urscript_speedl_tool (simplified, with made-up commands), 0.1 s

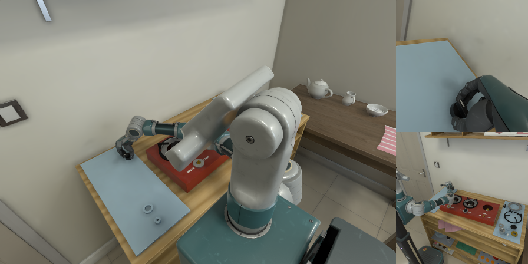R -375 680 708, 1 100 0, -91 1 42, 28, tips 15 25 124, 24 66 126, 6 68 125, -10 40 64, -21 39 57. Base. Camera 1558, -2 61 79, 100 4 0

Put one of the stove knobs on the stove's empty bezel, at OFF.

speedl(in_tool([0.002, -0.010, -0.084, 0.01, 0.01, 0.09]), a=5)
rq_move(222)
set_thumb([0.000, 0.000, 0.000])
set_index([0.000, 0.000, 0.000])
set_middle([0.000, 0.000, 0.000])
set_ring([0.000, 0.000, -0.013])
set_little([0.000, 0.010, -0.012])
set_base([0.000, 0.000, 0.00])
